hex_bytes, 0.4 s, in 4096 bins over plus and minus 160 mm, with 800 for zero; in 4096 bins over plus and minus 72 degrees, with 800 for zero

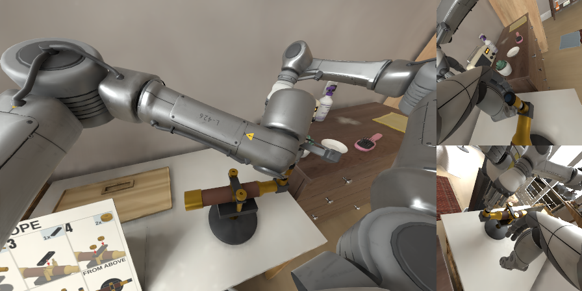R 212 285 477, 0 100 0, -63 0 -78, 49, tips 13 18 134, 25 83 136, 6 84 135, -11 43 71. L 206 323 299, 1 100 1, -68 2 -74, 24, tips 15 -30 134, 26 -71 136, 7 -69 135, -11 -46 60. Base. Head -21 39. Camera 587, 0 63 78, 100 0 0

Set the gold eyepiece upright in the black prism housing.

8008008008008008008798008008008008008008008008008008008007FA805896800800800EAF800800800800800800800800800800800800800800800800800
